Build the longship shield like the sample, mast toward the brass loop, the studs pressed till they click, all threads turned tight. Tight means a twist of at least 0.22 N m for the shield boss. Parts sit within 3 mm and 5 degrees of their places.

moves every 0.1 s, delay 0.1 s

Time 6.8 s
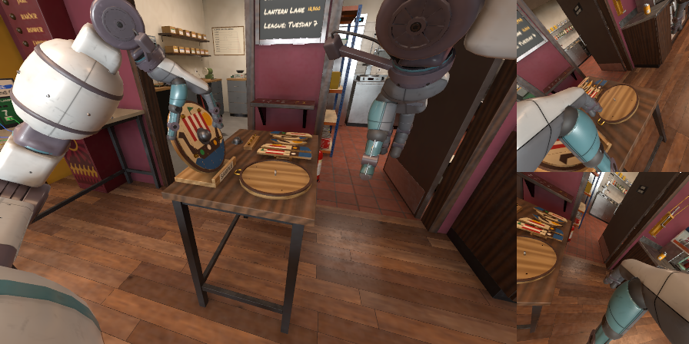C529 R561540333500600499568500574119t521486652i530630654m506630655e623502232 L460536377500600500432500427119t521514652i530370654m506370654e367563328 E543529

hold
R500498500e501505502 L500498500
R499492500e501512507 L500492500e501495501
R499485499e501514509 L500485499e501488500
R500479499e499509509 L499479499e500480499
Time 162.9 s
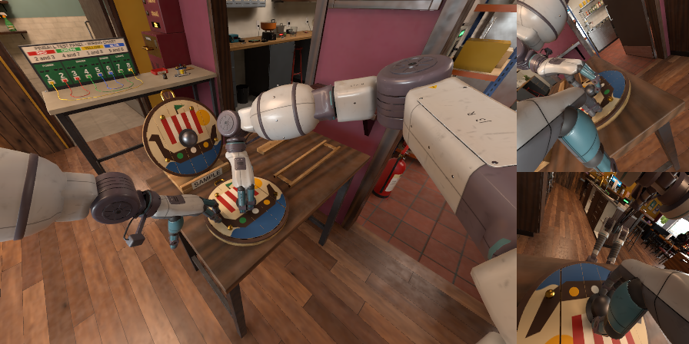C541 R492626358501600500501500400048t522525653i530591655m506594654e579533347 L455628330503600504422505438119t521514652i530370654m506370654e362509252 E477541

R500501500500558502500e558499483 Lm501504502
R500501499500558502500e557493480
R500501500500555501500
R500501500500551502500e541485481
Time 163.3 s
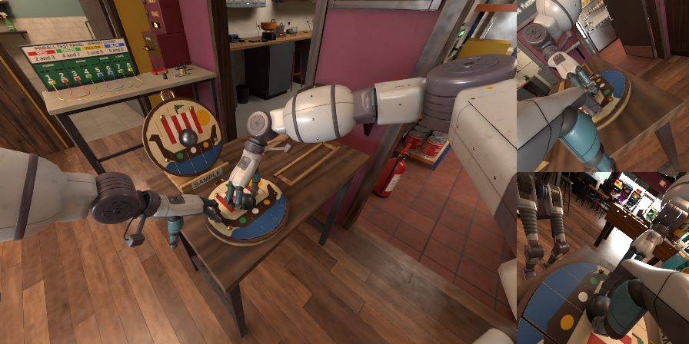C541 R491626358501600499421500438048t521525653i530591655m506594654e604530339 L455628330503600504422505438119t521514652i530370654m506369654e362509252 E477541

R499501500501543502500 Lm500504502
R499501500501534501500
R499501501501527501500e506473493
R499501501501525500500
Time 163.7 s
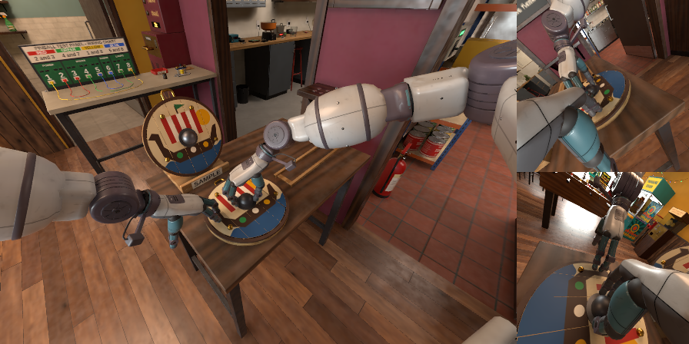C541 R491626358500600499401500486047t521525653i530591655m506594654e612521335 L455627330503600504422505438119t521514652i530370654m506370655e362509252 E477541

R499501501501524500500
R499501500500521500500e479454499
R500501501500517500500e480462499
R499501500500514500500e489479499
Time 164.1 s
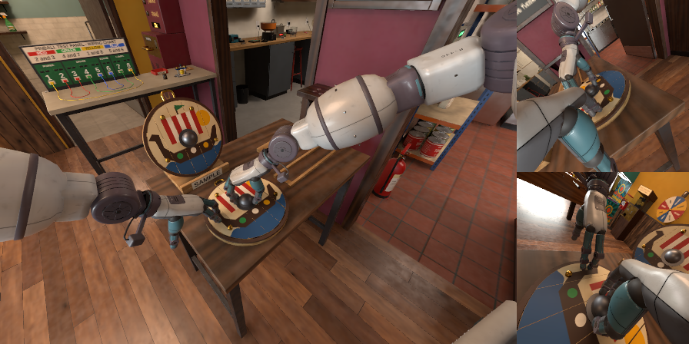C541 R491627358500600500401500516047t521525653i530591655m506594654e606505334 L455628330503600504422505438119t521514652i530370654m506370655e362509252 E477541

R499501500500513500500
R499501500499514500500
R500501501499514500500
R500501501500514500500
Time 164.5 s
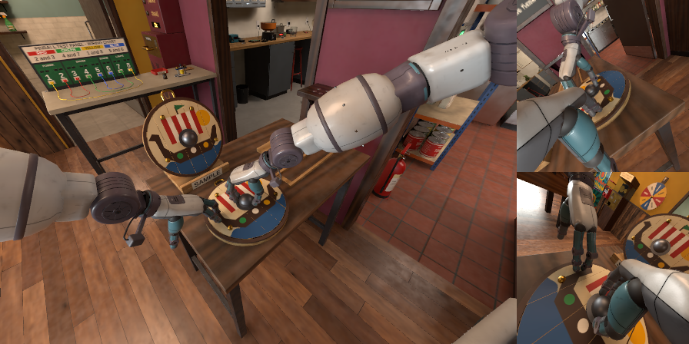C541 R491627358500600499405500533047t520525653i530590655m506594654e607506334 L455628330503600504422505438119t521514652i530370654m506370655e362509252 E477541

R499501501500515499500
R499501501500523499500
R499501501500532500500e507532502
R500501502501538500500
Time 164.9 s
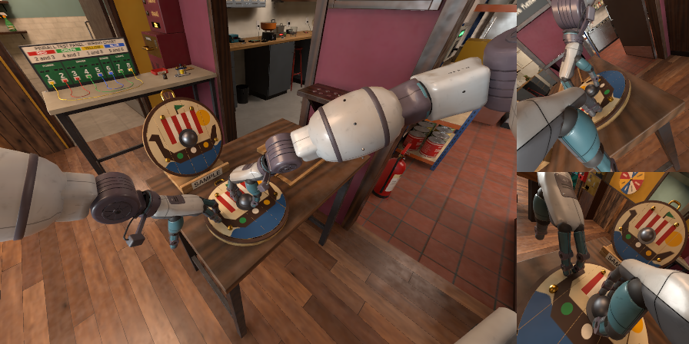C541 R490627358500600499422500562047t520525653i530591655m506594654e614520334 L455627330503600504422505438119t521514652i530370654m506370655e362509252 E477541

R499501502501544499500e482520512
R499501503500551499500e465514519 Le505500508
R499501503500556499500e449509523
R499502503500558498500 Le505500507
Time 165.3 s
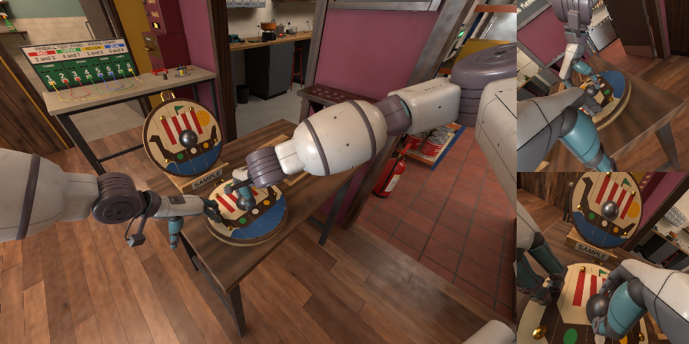C541 R490626359500600499479500598047t521524653i530590654m506594654e602526340 L455627330503600504422505438119t521514652i530370654m506370655e362510252 E477541

R499501503500559497500
R500502503499559497500e439510518
R502503501499559498500e445514513
R502503501499558498500t501510499i499496500m500499500e454515510 Lm500504501
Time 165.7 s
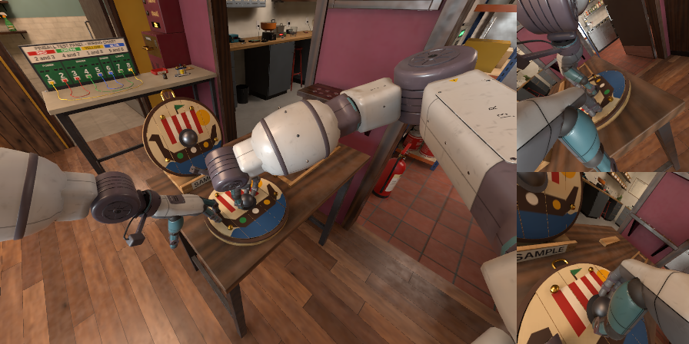C541 R490626360500600499558501581044t521525653i530588654m506591654e580531347 L455628330503600504422505438119t521514652i530370654m506369655e362510252 E477541

R502503501498551498500m500499500e465512506
R502503500498541498500m500498500e470497504
R502503500498526499500e479486501
R501503500498511499500 Lm500505502e505499507
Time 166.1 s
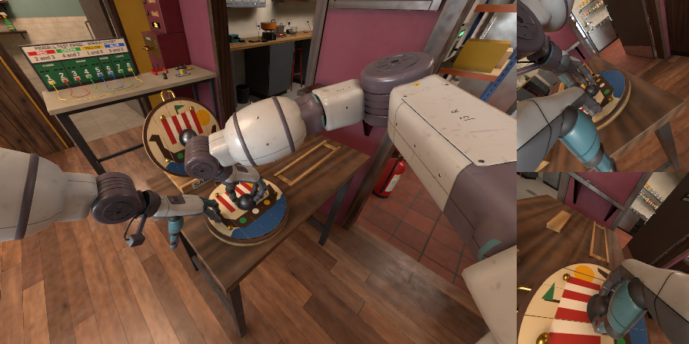C541 R491627360500600500594500535043t521526653i530588654m506591654e568530349 L455628330503600504422505438119t521514652i530370654m506369654e362510252 E477541

hold
hold
R501503500498499500500i500496499m500499500
R501503500498498500500t500504500i500498500
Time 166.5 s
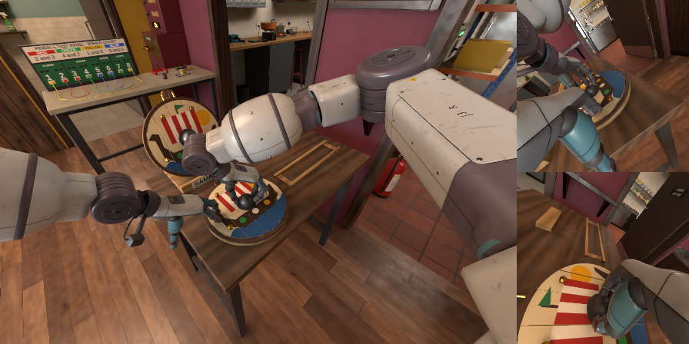C541 R491626360501600499594500534043t521526653i530588654m506590654e568530349 L455627330503600504422505438119t521514652i530370654m506369654e362509252 E477541

R501503500499497500500t499500500i501500500m500501500 Lm500505502
R500503500499496500500t500499500i500501500
R500503500499488500500e504493499 Lm500506502
R500502500499477500500t500499500i500502500m500502500
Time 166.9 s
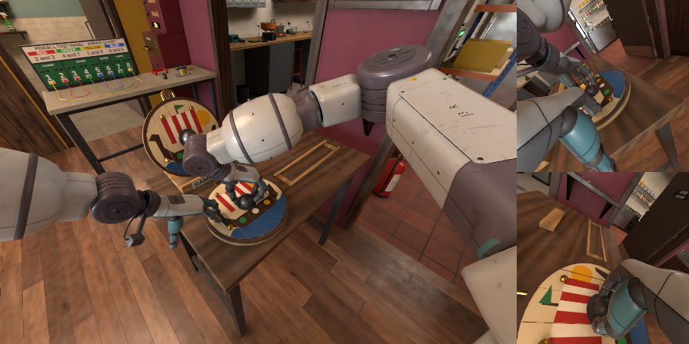C541 R491626360501600499591500541045t521524653i530588654m506591654e568529349 L455628330503600504422505438119t521514652i530370654m506369654e362509252 E477541

R500501500499461500500t500498500i500503501m500503500
R499501499499449500500t499494500i500508500m500506500e530484494
R500501499500443500500i500511500 Le505500507
R499500498500441500500t500495500i500507500e548482489
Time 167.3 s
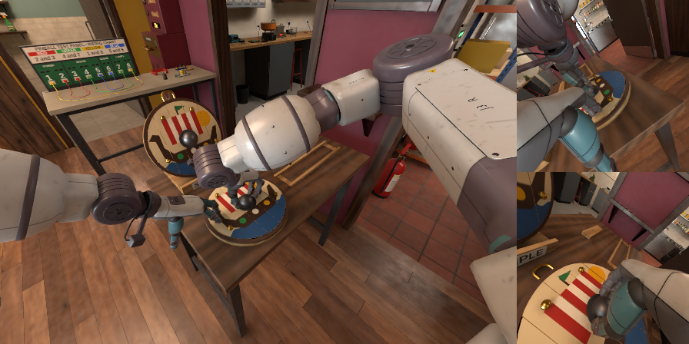C541 R490627360502600499548499588056t521520653i530596654m506596654e578523347 L455629330503600504422505438119t521514652i530370654m506370655e362510253 E477541

R501502497500441501500t500499500i500502500e556489485
R500497499500441502500i500499500e562489480
R502499499499441502500t500501500e562492477 Lm501506501e506499508
R502501498499442502500i500499500e553492477
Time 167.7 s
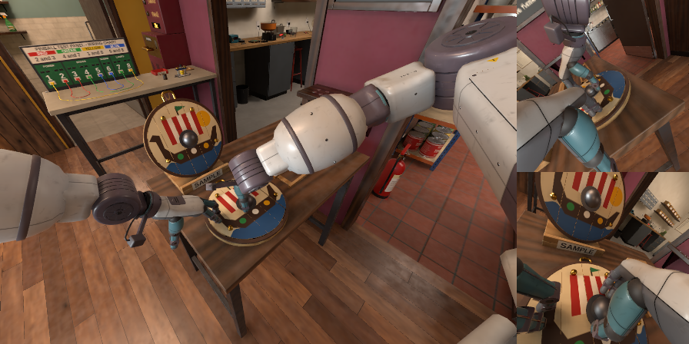C541 R490627359502600500467500594059t521518653i530598654m506597654e600518340 L455629330503600504422505438119t521514652i530370654m506370655e362510253 E477541

R502501498499447502500
R500497500499451502500e517474486 Lm501505502
R500500500499459501500
R500499502499472501500
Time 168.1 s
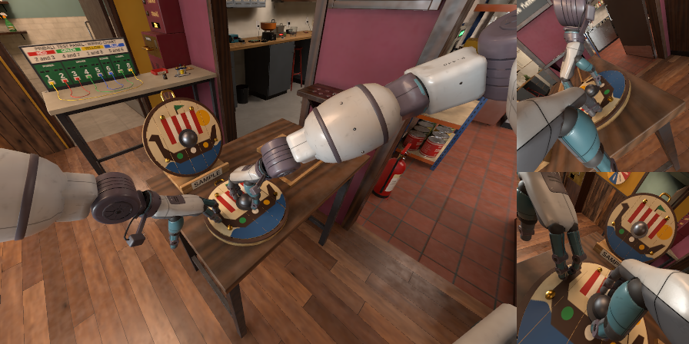C541 R490627357501600501414501551059t521518653i530597654m506598654e607508334 L455628330503600504422505438119t521514652i530370654m506370654e362510252 E477541

R500499502499482501500e487479499
R500500502499485501500e495489499
R501501501499486500500e499497500 Lm500506502
R501501502500486500500e498501501
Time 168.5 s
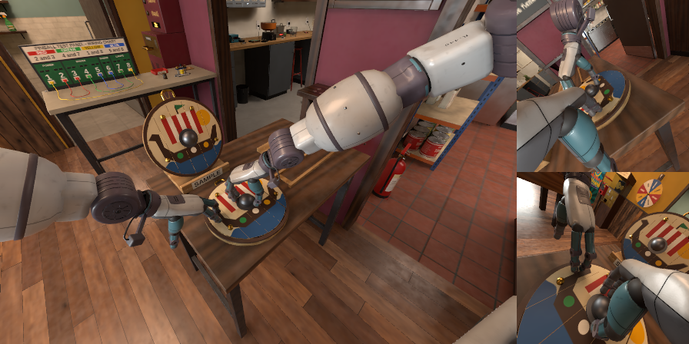C541 R491626358500600500404500530059t521518653i530597654m506598654e605502334 L455627330503600504422505438119t521514652i530370654m506369654e362510252 E477541

R499500501500486500500e503506501
R499501501500486500500
R500501501499484500500e523539500
R501501501499479500500e526553500 Lm501506503
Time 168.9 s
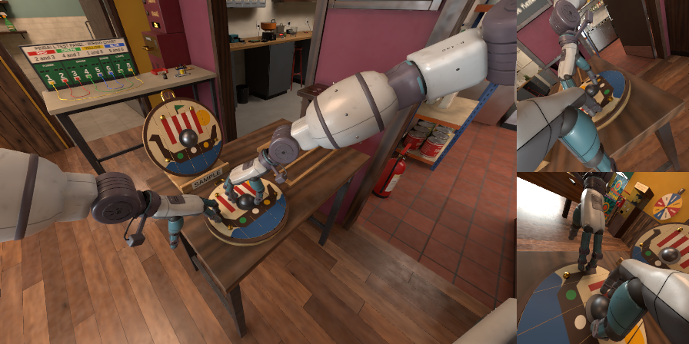C541 R491626358500600500400500509059t521519653i530597654m506598654e609510334 L456628330503600504422505438119t521514652i530370654m506369654e362510252 E477541

R503502501499476500500
R502501501500475501500
R500501500500474501500
R499501501500467500500e487524509 Lm500505501
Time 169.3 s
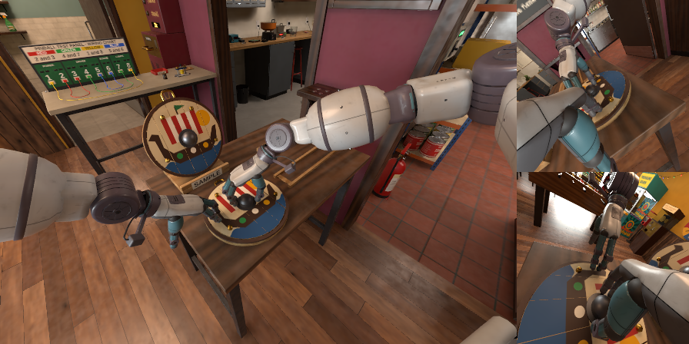C541 R491626358499600500403499474059t521519653i530597655m506598654e613527335 L455628330503600504422505438119t521514652i530370654m506370655e362510252 E477541

R500501502500459499500
R500501502499452499500e463516518
R501502502499446499500e454512520
R499502502500443499500e444505521
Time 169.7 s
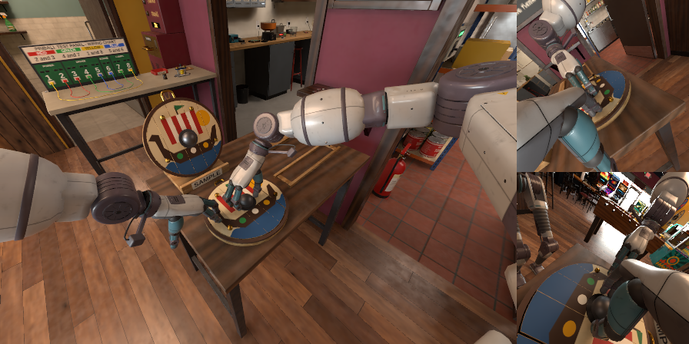C541 R491626358499600499432499427059t521519653i530597655m506598654e605533339 L455628330503600504422505438119t521514652i530370654m506370655e362510252 E477541

R499501502501442498500
R499501502501442498500e441497516 Lm500505501
R500502503501442498500
R499501504501442498500e447486509
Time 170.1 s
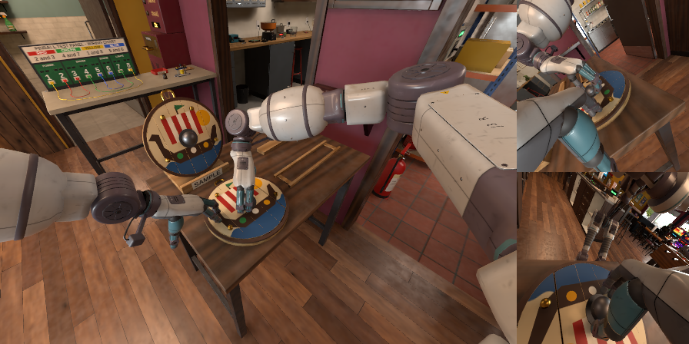C541 R492626358498600499507499400059t521519653i530597655m506598654e585535346 L455628330503600504422505438119t521514652i530370654m506370654e362510252 E477541

R499501503502441498500e453482506
R498501503502446498500e463482503
R499502502502456498500
R499501503502470498500
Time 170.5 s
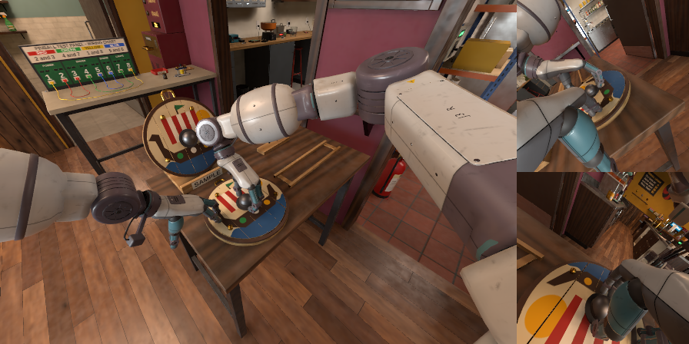C541 R492627359499600498579500439059t521519653i530597655m506598654e566530349 L456628330503600504422505438119t521514652i530370654m506369654e362510253 E477541

R500502503501485498500
R500501502501495499500 Lm501506502
hold
hold
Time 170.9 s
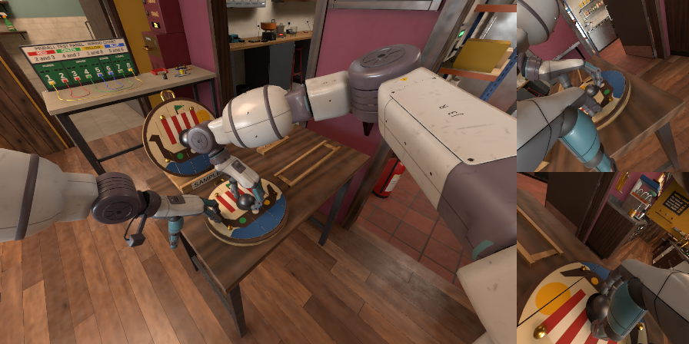C541 R492627359500600499587499451059t521519653i530597655m506598654e564529349 L455628330503600504422505438119t521514652i530370654m506369654e362510252 E477541

R500500502501501500500t500503500i500497500m500498500 Lm500506503
R500501502500502500500t500505500i500495500m500496500
R500501501500503500500i500495500
R500501501500504500500t500505500i500495500m500496501e499497500
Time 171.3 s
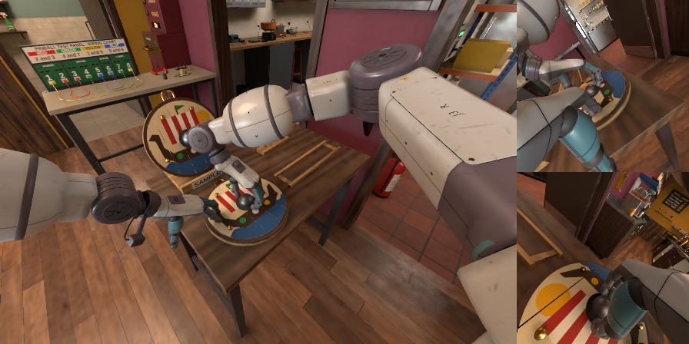C541 R492627359500600499586500448052t521522653i530593655m506595654e564529349 L455628330503600504422505438119t521514652i530370654m506370655e362510252 E477541

R499501501500512500500t500504500i500495500m500501500
R499501501500522500500t500504500i500495500
R501501500500538500500t500501500i500499500m500498500e519509499
R501502500500550501500t500504499i500497499e527508498 Lm501506501
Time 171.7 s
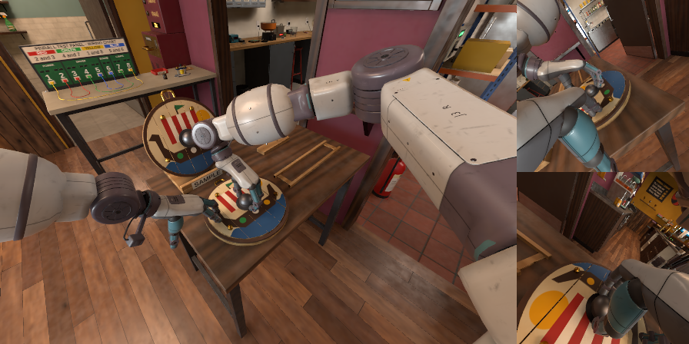C541 R492626359500600500566500425049t521524654i530591655m506596654e567530349 L455627330503600504422505438119t521514652i530370654m506370655e362510252 E477541

R501502500499557501500t501507499i500495499m500496500
R501502499499558501500t501509499i500494499m500496499e543508494
R501502499499558501500t501509499i500493499m500495499
R501501499500558501500e554500487
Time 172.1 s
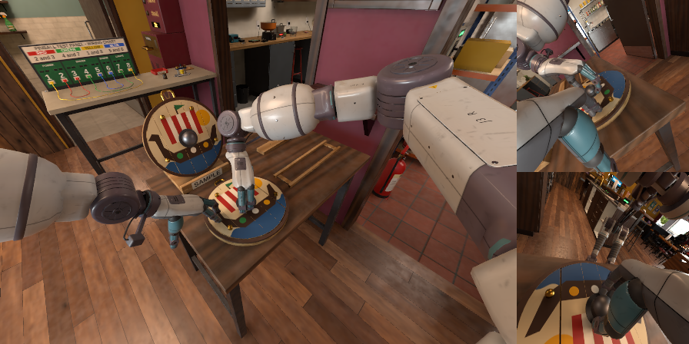C541 R491626358501600500491500400047t521525653i530590655m506594655e584533346 L455627330503600504422505438119t521514652i530370654m506370654e362510252 E477541

R501501500500559501500 Lm500505502
R500501500500558501500e554493481
R500501500500554502500
R500502500500551502500e541484481
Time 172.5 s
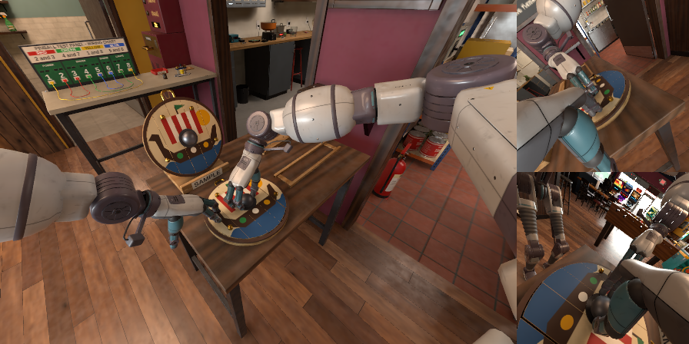C541 R491627358501600499422501438047t521525653i530590655m506594655e604531340 L455628330503600504422505438119t521514652i530370654m506369655e362510252 E477541

R500501500500543502500
R500501500501534502500e518477489
R500501500501527501500
R499501500501525500500e496464496
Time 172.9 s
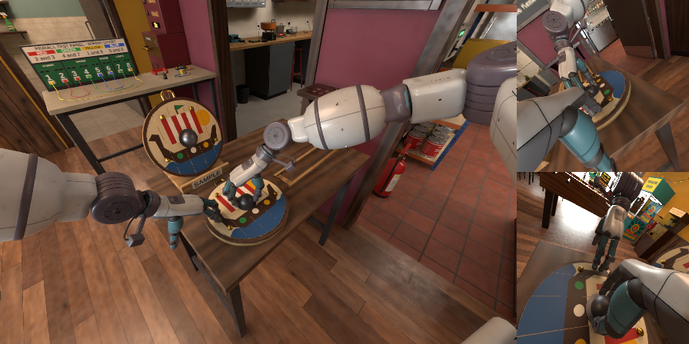C541 R491627358500600500401500486047t521525653i530591655m506594655e612522335 L455628330503600504422505438119t521514652i530370654m506370655e362510252 E477541

R499502500500524500500 Lm500506501
R499501500500521500500
R500501500500516500500e480461499
R500501500501513500500e487477499
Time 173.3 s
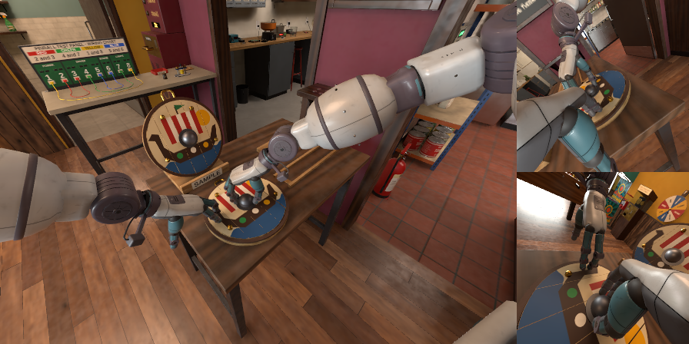C541 R491627358500600499401500516047t521525653i530590655m505594655e606505334 L455628330503600504422505438119t521514652i530370654m506370654e362510252 E477541

R499501499500513500500
R499501499500514500500
R499502500500514500500
R500501500501514500500 Lm500505502
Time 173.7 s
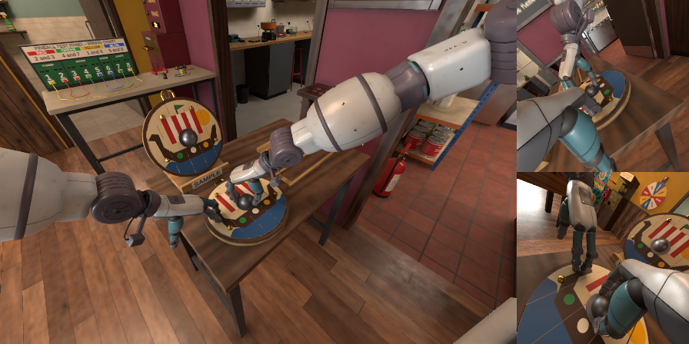C541 R490627358500600499406500535047t519525653i530590655m505594655e608508334 L455627330503600504422505438119t521514652i530370654m506370654e362510252 E477541

R500501500500514500500
R499502500500521499500 Lm500505503
R499502500500530499500
R499502501501537500500e499528506
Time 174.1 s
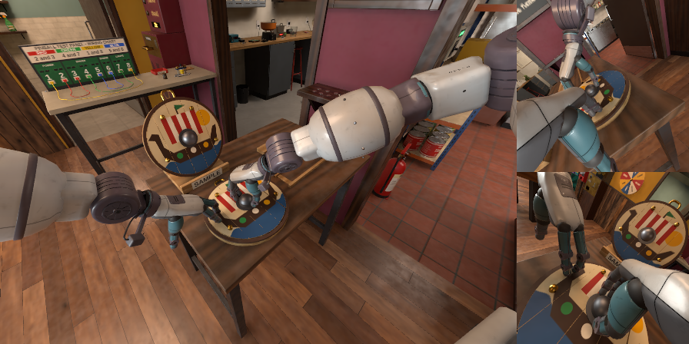C541 R490627358500600499421501561047t519525653i530590655m505594655e614520334 L455627330503600504422505438119t521514652i530370654m506370655e362510252 E477541

R499502502501543500500
R499502502501550499500e466515518
R498501502501555498500e451511523
R498502502501557498500e441509524 Lm501505501
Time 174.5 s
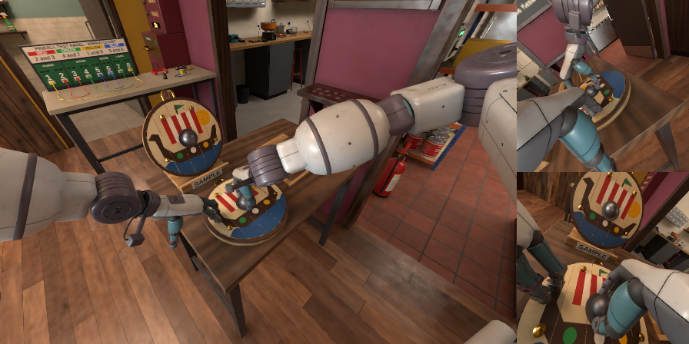C541 R490627359500600500478500597047t521525653i531590655m505594655e603527340 L455628330503600504422505438119t521514652i530370654m505370655e362510252 E477541

R499502503500558498500e439510522
R499502503500559498500e437507519
R500502502499559498500e443510514
R500501502499558498500e452514510
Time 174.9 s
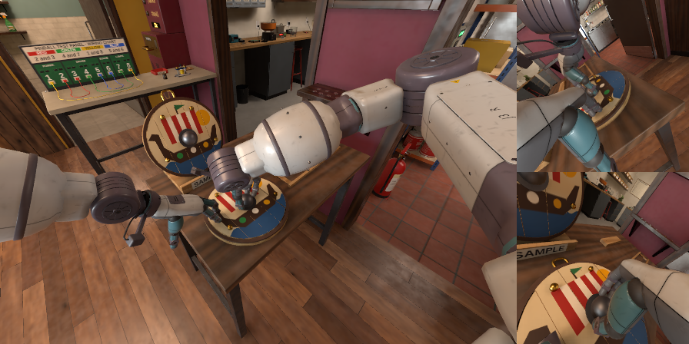C541 R491627360500600499557501582047t520524653i530590655m505594655e581531347 L455628330503600504422505438119t521514652i530370654m506369654e362510253 E477541

R500502502499551498500e463513507
R500502501499541498500e468496504
R499501501499527499500e477486502
hold
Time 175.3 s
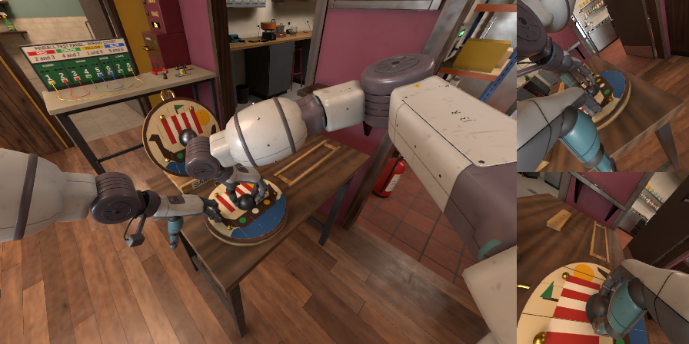C541 R491627360500600498593500536047t519525653i530590655m505594655e569531349 L455628330503600504422505438119t521514652i530370654m506370654e362510253 E477541

hold
R500501502500500500500
hold
hold
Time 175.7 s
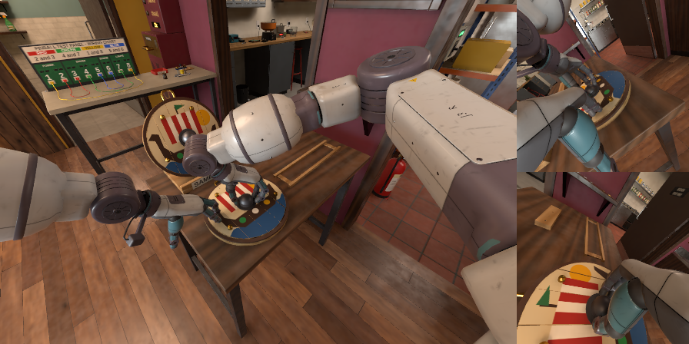C541 R491627359501600499594500533047t520525653i530590655m505594655e568530349 L455627330503600504422505438119t521514652i530370654m506369654e362509252 E477541

R499501501499499500500t501504499i500497499m500498499
R499501501499498500500t501500500i500501500m500501500
R499501502500497500500t500499500 Lm500506502
R500501502500497500500t500499500i500501500m500501500
R500501501500492500500t500499500i500501500m500501500
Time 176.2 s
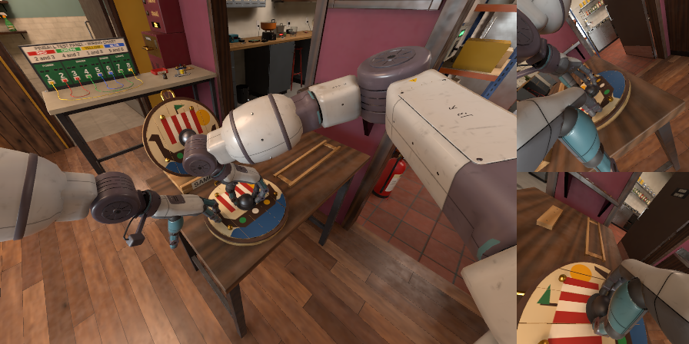C541 R491627360501600498593500536049t520523653i530591655m505595655e568530349 L455627330503600504422505438119t521514652i530370654m506369654e362509252 E477541

R499501500500483500500t500498500i500502500m500502500
R499500500500468500500t500494500i500507500m500505500e513486497
R499500500500454500500t501495500m500503500
R499499500501445500500m501501500e536480493
